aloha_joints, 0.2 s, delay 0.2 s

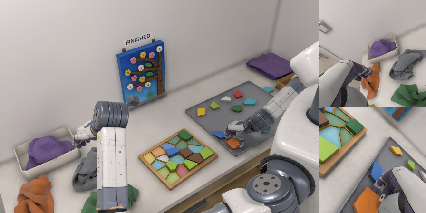R joints 47 71 -98 132 4 -69 102, 368 -282 22, 0 0 -100, 97 -24 0, 31, tips 15 15 124, 15 77 125, 7 44 72, -10 40 64, -21 39 58. L joints 66 53 -40 110 59 -97 40, 564 284 358, 0 0 -100, -100 0 0, 96, tips 15 12 123, 21 -106 124, 4 -106 125, -12 -107 122, -28 -104 102. Torso joints 748. Base. Camera 13 650 1028, 49 -59 -63, -79 -61 -5
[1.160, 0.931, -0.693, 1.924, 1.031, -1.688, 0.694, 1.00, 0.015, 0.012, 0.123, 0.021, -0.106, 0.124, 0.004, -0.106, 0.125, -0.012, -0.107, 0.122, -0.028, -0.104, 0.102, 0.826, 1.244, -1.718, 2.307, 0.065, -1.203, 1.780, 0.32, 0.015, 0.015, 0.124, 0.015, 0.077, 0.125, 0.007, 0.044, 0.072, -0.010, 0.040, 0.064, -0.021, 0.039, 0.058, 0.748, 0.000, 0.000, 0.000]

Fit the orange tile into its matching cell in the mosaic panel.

[1.161, 0.931, -0.692, 1.924, 1.032, -1.688, 0.694, 1.00, 0.015, 0.012, 0.123, 0.021, -0.106, 0.124, 0.004, -0.106, 0.125, -0.012, -0.107, 0.122, -0.028, -0.104, 0.102, 0.860, 1.262, -1.716, 2.339, 0.099, -1.210, 1.750, 0.16, 0.016, 0.028, 0.122, 0.016, 0.065, 0.123, 0.007, 0.044, 0.068, -0.010, 0.040, 0.060, -0.021, 0.040, 0.055, 0.747, 0.000, 0.000, 0.000]
